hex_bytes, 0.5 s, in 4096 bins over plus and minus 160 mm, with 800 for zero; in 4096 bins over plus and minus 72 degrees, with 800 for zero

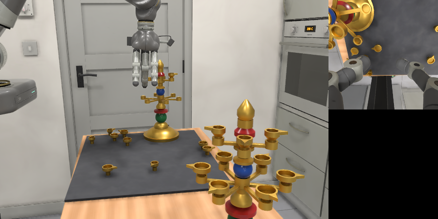R -74 172 1103, -5 100 0, 7 0 -100, 44, tips 0 -35 176, 30 124 157, 0 33 178, -30 122 160. Base. Camera 438, 0 25 97, 100 2 0

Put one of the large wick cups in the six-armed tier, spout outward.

52073FCB97E282C50EB5F800800800800800800800800800800800800800800800
